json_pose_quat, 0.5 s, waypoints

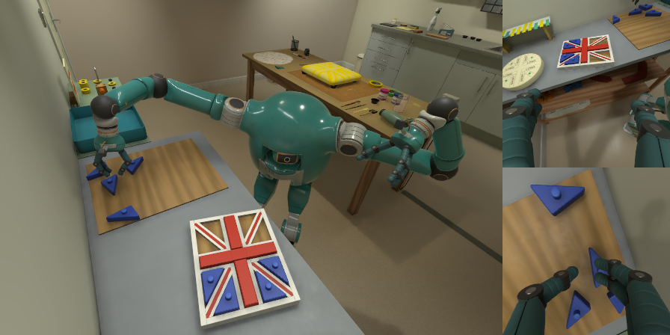R 498 -520 104, 14 -6 -99, 49 -86 12, 22, tips 0 -20 145, 12 20 147, -12 19 146. L 312 308 251, 51 -53 -68, -82 -54 -20, 126, tips 0 75 145, 12 -74 147, -12 -74 147. Base. Camera 1001 138 709, -74 -23 -63, -34 94 5
{"right": {"position": [0.498, -0.520, 0.104], "rotation": [0.046, 0.963, 0.257, 0.060], "gripper": 0.022, "thumb": [0.000, -0.020, 0.145], "index": [0.012, 0.020, 0.147], "middle": [-0.012, 0.019, 0.146]}, "left": {"position": [0.312, 0.308, 0.251], "rotation": [0.105, 0.788, -0.466, 0.388], "gripper": 0.126, "thumb": [0.000, 0.075, 0.145], "index": [0.012, -0.074, 0.147], "middle": [-0.012, -0.074, 0.147]}, "base": [0.000, 0.000, 0.000]}

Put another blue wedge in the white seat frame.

{"right": {"position": [0.490, -0.570, 0.076], "rotation": [-0.002, 0.967, 0.255, 0.004], "gripper": 0.023, "index": [0.012, 0.019, 0.147]}}
